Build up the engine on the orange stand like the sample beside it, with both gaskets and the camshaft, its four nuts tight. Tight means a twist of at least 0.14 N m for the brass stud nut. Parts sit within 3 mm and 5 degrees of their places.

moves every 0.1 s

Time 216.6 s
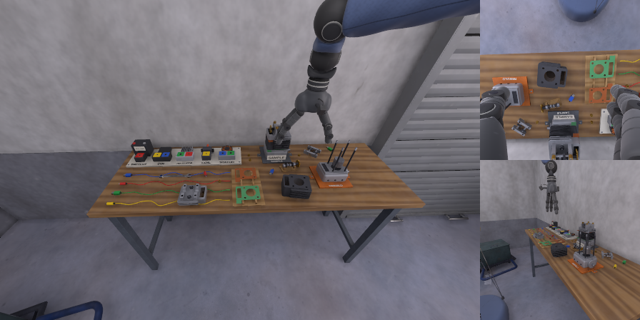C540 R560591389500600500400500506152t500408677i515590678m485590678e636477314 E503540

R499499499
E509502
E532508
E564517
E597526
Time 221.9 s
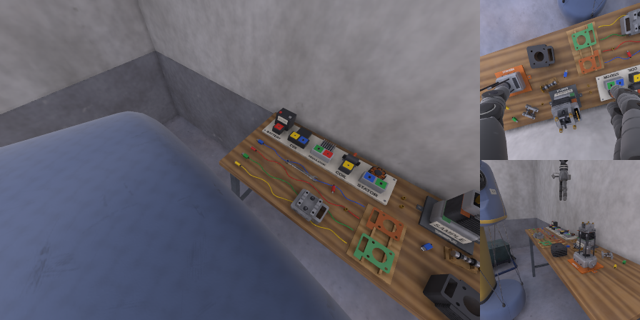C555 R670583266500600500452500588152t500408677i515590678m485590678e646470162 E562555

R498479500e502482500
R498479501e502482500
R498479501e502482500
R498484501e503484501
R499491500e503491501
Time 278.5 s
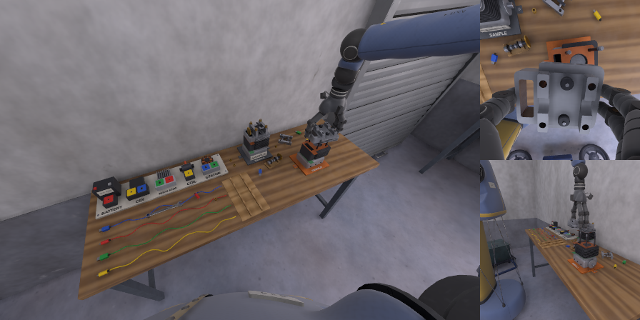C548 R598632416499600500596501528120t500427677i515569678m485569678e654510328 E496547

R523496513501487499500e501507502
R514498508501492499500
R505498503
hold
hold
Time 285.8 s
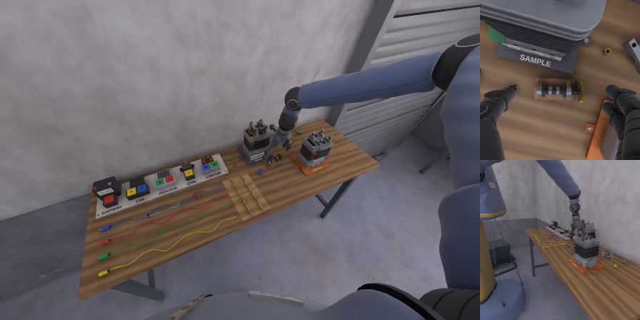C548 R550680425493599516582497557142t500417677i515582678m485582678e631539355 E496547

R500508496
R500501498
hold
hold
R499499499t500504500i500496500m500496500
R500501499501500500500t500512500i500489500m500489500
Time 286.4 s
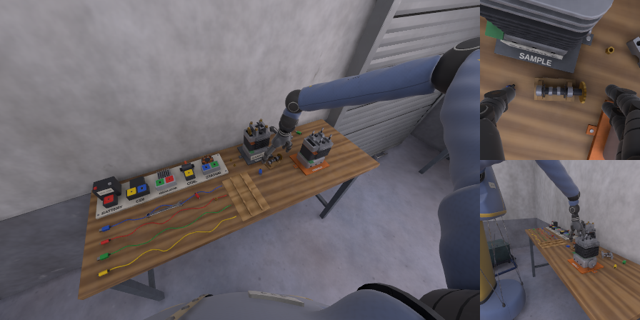C548 R550681424493598516582497558141t500418677i515581678m485581678e632541355 E496547

R500503500i500489500m500489500
R500504500t500509500i500490500m500490500
R500503500500499500500i500496500m500496500
R500503500t500494500i500499500m500499500
R500504500t500504502i500492501m500492501
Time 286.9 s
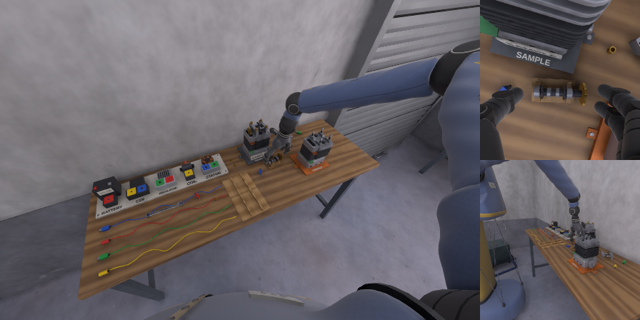C548 R551684425492598516581497558117t500429677i515569678m485569678e632543355 E496547

R499504499t500501500i500499500m500499500
R499504499t500509500i500494500m500494500
R499504499t500500498i500503499m500503499
R499504499t500499499
R499504499
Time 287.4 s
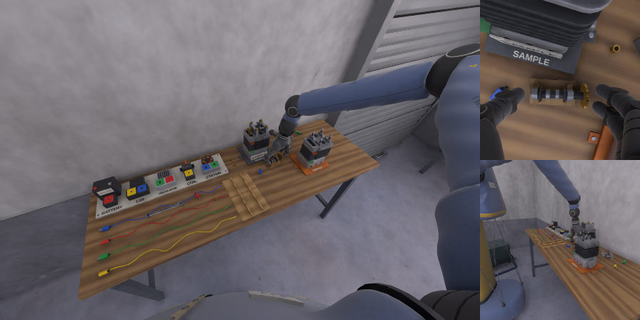C548 R551687425492598516581497558112t500432677i515566678m485566678e631545355 E496547

R499504499
R499504499
R499503499
R499502499
R499501499
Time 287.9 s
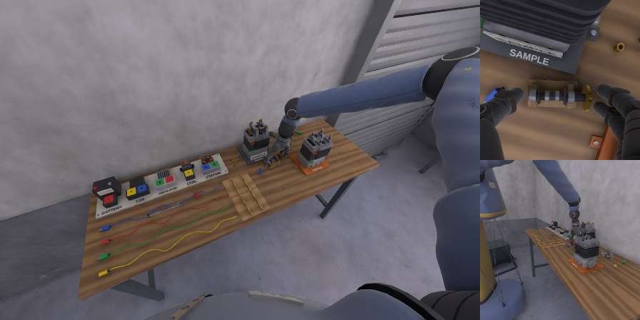C548 R551690425492598516581497558114t500431677i515568678m485568678e631546356 E496547

hold
hold
Rt500504500i500497500m500497500
Rt500512500i500489500m500489500
Rt500513500i500488500m500488500
Rt500509500i500488500m500488500
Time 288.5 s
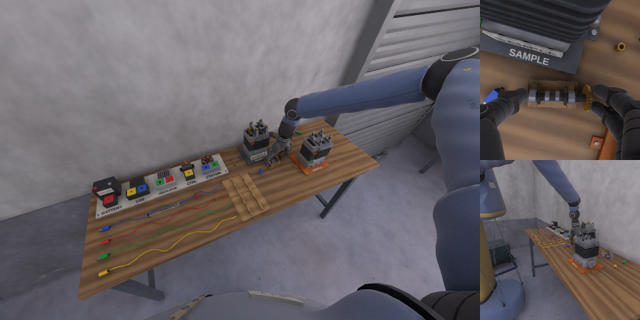C548 R551690425492598516581497558097t500440677i515559678m485559678e631547356 E496547

Rt500504500i500488500m500488500
Rt500494500i500499500m500499500
Rt500501500i500497500m500497500
Rt500509500i500494500m500495500
Ri500492500m500492500
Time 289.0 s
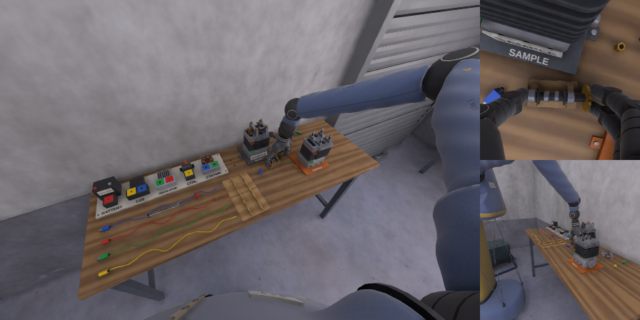C548 R551690425492598516581497558092t500440677i515554678m485554678e631547356 E496547

R499492499t500515499i500486499m500486499
R499485499i500485499m500485499
R499476499501503500500
R500468498500507500500m500487499e503485497
R506465499500519500500i500487499e504484496
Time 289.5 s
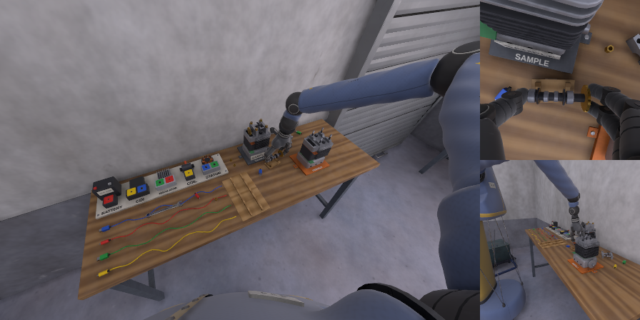C548 R551683425493598517583496556089t500441676i515552678m485552678e632541354 E496547

R511466500501532500500t500516500
R516468501501541500500
R518466502500545499500
R519467502500546499500e498491500
R520467502501546499500e496490501
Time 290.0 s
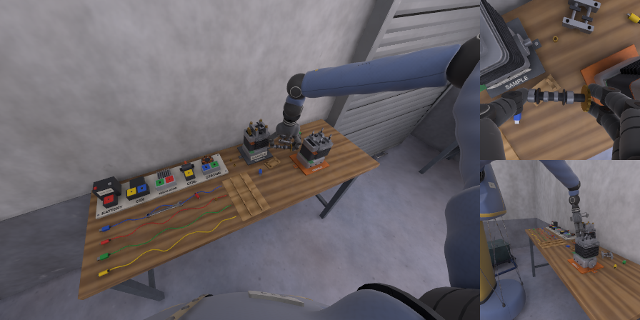C548 R559666426505598519600497491089t500441677i515552678m485552678e635535352 E496547

R521467502501546499500e495492502
R522467502500546499500e495492502
R523469502500545499500e495493502
R522471502500544499500e490483503
R522470503500544499500e480462504
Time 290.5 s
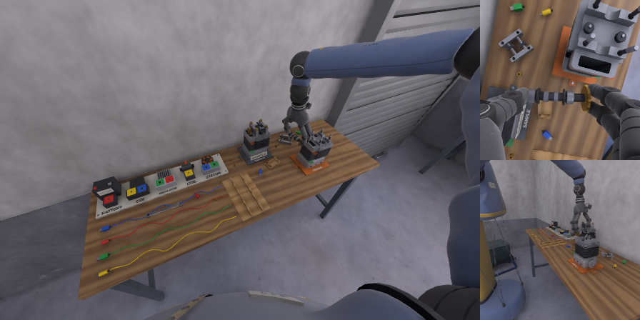C548 R572650427517598510557498418089t500441677i515552678m485552678e633529352 E496547

R524468503500546498500e476454503
R526468503500546498500e480462501
R527471503500546499500e489478499
R530474503500546499500e493486499
R531477503500545499500e494488499
